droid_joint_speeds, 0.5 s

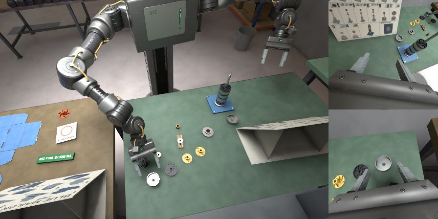R joints 88 35 -117 83 -27 -28 -55, 732 -278 58, 70 6 -71, 9 -100 0, 76. L joints 120 96 -113 120 -53 8 -96, 460 464 215, 58 -41 -71, -57 -82 0, 76. Torso joints 677. Base. Camera 961 -241 790, -57 13 -81, 29 95 -5

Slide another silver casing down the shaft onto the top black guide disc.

[-0.06, -0.12, -0.05, -0.25, 0.09, 0.12, -0.04, 0.31, 0.01, 0.00, 0.02, 0.00, -0.03, 0.01, 0.01, 0.31, -0.009, 0.000, 0.000, 0.000]
